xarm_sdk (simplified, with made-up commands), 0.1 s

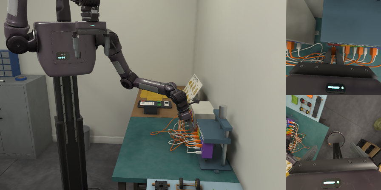R 442 36 591, 0 0 -100, 0 -100 0, 110. L 390 609 123, 22 36 -91, 86 -52 0, 13. Base. Camera 1366 -211 706, -85 44 -29, 45 89 0
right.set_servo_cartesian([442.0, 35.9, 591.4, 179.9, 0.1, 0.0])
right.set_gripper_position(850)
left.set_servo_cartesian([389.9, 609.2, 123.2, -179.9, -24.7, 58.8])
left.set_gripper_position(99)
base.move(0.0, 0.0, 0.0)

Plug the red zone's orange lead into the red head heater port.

right.set_servo_cartesian([441.4, 34.7, 591.6, 179.9, 0.1, 0.0])
left.set_servo_cartesian([394.8, 617.5, 123.9, -180.0, -25.0, 59.0])
left.set_gripper_position(0)
base.move(-0.2, -0.3, 0.0)
